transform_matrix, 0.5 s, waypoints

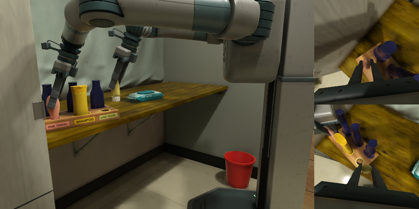R 582 66 893, 42 -4 -91, -7 -100 1, 36. L 754 250 844, 34 14 -93, 35 -94 -1, 28. Base. Camera 204 998 1025, 20 -96 -22, -98 -20 -1
right matrix: 0.907 -0.072 0.415 0.582 -0.063 -0.997 -0.036 0.066 0.417 0.006 -0.909 0.893; gripper: 0.036
left matrix: 0.870 0.353 0.343 0.754 0.325 -0.936 0.137 0.250 0.370 -0.008 -0.929 0.844; gripper: 0.028
base: 0.000 0.000 0.000

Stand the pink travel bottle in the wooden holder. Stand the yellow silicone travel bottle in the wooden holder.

right matrix: 0.905 -0.095 0.414 0.622 -0.086 -0.996 -0.038 0.103 0.416 -0.001 -0.909 0.875; gripper: 0.035
left matrix: 0.871 0.353 0.343 0.755 0.324 -0.936 0.138 0.249 0.370 -0.009 -0.929 0.844; gripper: 0.027
base: 0.000 0.000 0.001
